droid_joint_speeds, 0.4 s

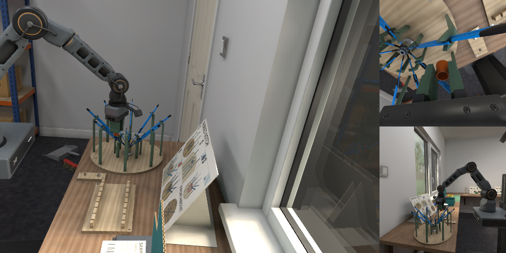R joints -11 30 101 0 49 39, 518 85 173, 0 -1 -100, -47 -88 1, 21. Torso joints 511. Base. Camera 528 -1009 664, 24 89 -38, 97 -21 13

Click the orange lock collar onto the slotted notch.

[-0.31, 0.50, -0.64, 0.00, 0.14, 0.31, 1.00, 0.000, 0.000, 0.000, 0.000]
